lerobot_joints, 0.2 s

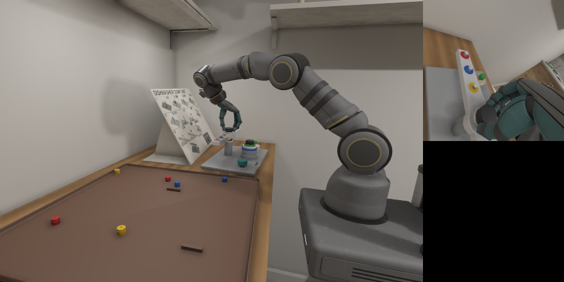R joints 15 40 -15 59 -22 101 122, 439 -263 124, 1 0 -100, -87 -50 0, 27, tips 13 19 105, 20 59 106, 6 58 106. Torso joints 476. Base. Camera 265 622 283, 26 -94 -23, -96 -27 3
{"j1.pos": 15.1, "j2.pos": 40.2, "j3.pos": -14.6, "j4.pos": 59.4, "j5.pos": -21.7, "j6.pos": 101.2, "j7.pos": 121.9, "grip.pos": 33, "thumb_x.pos": 12.8, "thumb_y.pos": 19.4, "thumb_z.pos": 104.5, "index_x.pos": 20.1, "index_y.pos": 59.0, "index_z.pos": 105.9, "middle_x.pos": 5.5, "middle_y.pos": 58.3, "middle_z.pos": 105.7, "t1.pos": 475.9, "forward.pos": 0.0, "left.pos": 0.0, "turn_left.pos": 0.0}

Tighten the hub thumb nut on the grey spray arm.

{"j1.pos": 13.6, "j2.pos": 34.7, "j3.pos": -13.7, "j4.pos": 68.1, "j5.pos": -25.9, "j6.pos": 92.8, "j7.pos": 114.9, "grip.pos": 35, "thumb_x.pos": 12.8, "thumb_y.pos": 18.0, "thumb_z.pos": 104.5, "index_x.pos": 19.9, "index_y.pos": 59.2, "index_z.pos": 105.6, "middle_x.pos": 5.6, "middle_y.pos": 59.6, "middle_z.pos": 105.4, "t1.pos": 475.9, "forward.pos": 0.0, "left.pos": 0.0, "turn_left.pos": 0.0}
